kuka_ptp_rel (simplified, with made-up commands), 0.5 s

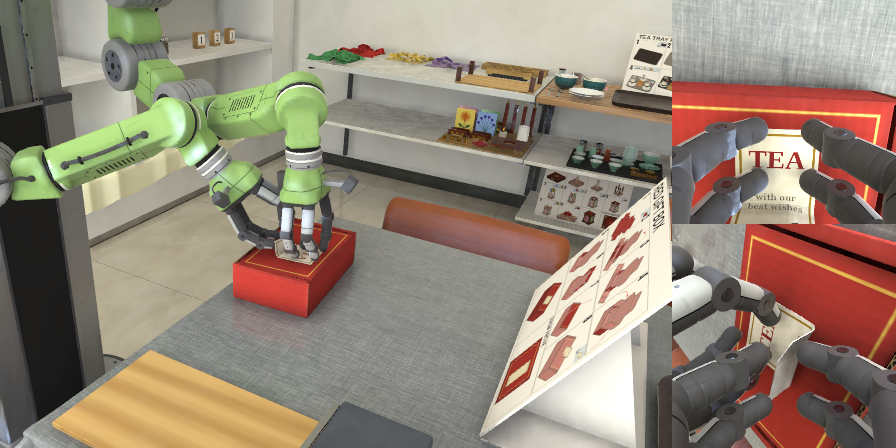R joints -44 -28 55 85 143 83 -5, 472 100 99, 62 29 -73, -66 -31 -69, 16, tips 19 -16 147, 18 16 147, -18 16 146, -18 -16 147. L joints -13 -9 69 50 130 131 -119, 533 102 86, 10 2 -99, 11 -99 -1, 20, tips 18 18 147, 18 -18 146, -18 -18 147, -18 19 147. Torso joints 652. Base. Camera 961 -690 551, -39 82 -42, 89 46 6

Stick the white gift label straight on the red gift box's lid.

R: PTP_REL {A1 0.19, A2 0.24, A3 -0.04, A4 -0.25, A5 0.19, A6 -0.02, A7 -0.15}
L: PTP_REL {A1 0.11, A2 0.57, A3 -2.03, A4 0.15, A5 1.37, A6 -2.03, A7 1.27}
L: GRIP(20.0)
L: SET_middle({middle_x 0.0, middle_y -0.9, middle_z -0.4})
